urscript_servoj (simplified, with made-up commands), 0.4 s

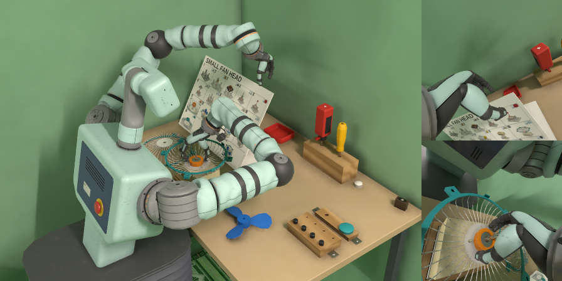R joints 99 26 -61 100 140 -91 -20, 358 96 100, 0 0 -100, -77 64 0, 55, tips 13 6 104, 20 73 105, 6 74 105. L joints 144 45 -98 73 -118 103 -137, 629 79 313, 0 0 -100, -94 -34 0, 28, tips 13 -11 104, 12 -68 105, 5 -37 62. Torso joints 128. Base. Camera -273 -1066 1006, 43 73 -54, 84 -54 -5
right: servoj([1.7291, 0.4602, -1.0627, 1.7491, 2.4495, -1.5921, -0.3517])
right: rq_move(80)
right: set_thumb([0.013, 0.006, 0.104])
right: set_index([0.020, 0.073, 0.105])
right: set_middle([0.006, 0.074, 0.105])
left: servoj([2.5130, 0.7935, -1.7145, 1.2825, -2.0608, 1.7928, -2.3987])
left: rq_move(165)
left: set_thumb([0.013, -0.011, 0.104])
left: set_index([0.012, -0.068, 0.105])
left: set_middle([0.005, -0.037, 0.062])
set_torso([0.128])
set_base([0.000, 0.000, 0.0000])

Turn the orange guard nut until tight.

right: servoj([1.7257, 0.4599, -1.0638, 1.7469, 2.4470, -1.5926, -0.3552])
right: rq_move(139)
right: set_thumb([0.013, 0.017, 0.104])
right: set_index([0.020, 0.062, 0.105])
right: set_middle([0.006, 0.064, 0.105])
left: set_thumb([0.012, -0.011, 0.104])
set_base([0.000, 0.000, 0.0001])
